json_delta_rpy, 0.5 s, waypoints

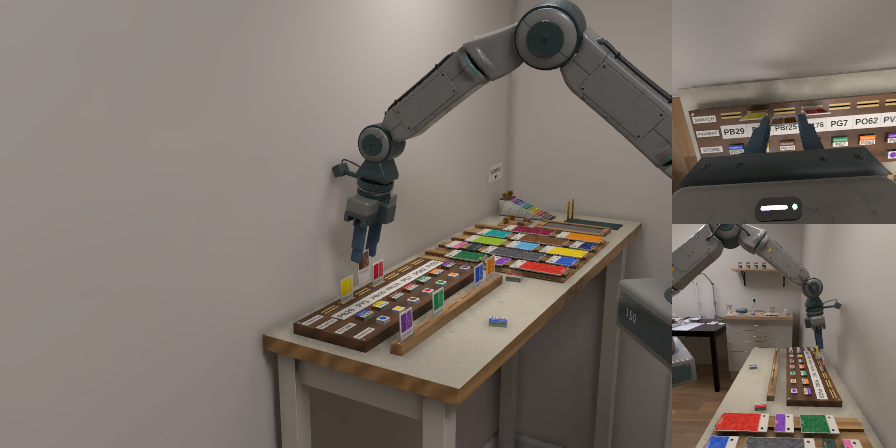R 595 -311 81, 15 -13 -98, -64 -76 0, 39. Base. Camera 756 1027 491, -8 -96 -25, -100 9 -2

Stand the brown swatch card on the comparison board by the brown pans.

{"arm": {"position": {"x": 0.1, "y": -0.1, "z": -14.2}, "rotation": {"roll": -0.1, "pitch": -0.2, "yaw": 0.0}, "grip": 0.33}}
